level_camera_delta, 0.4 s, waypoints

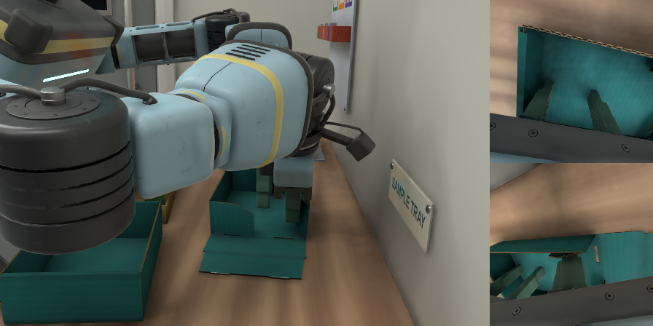R 73 253 650, 5 93 37, -9 37 -92, 0. L 38 270 773, 1 100 0, -12 0 -99, 50. Base. Camera 1124, 0 27 96, 100 -2 0

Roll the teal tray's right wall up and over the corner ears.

R458495505500500501501 L501518501500500500501 B500500500
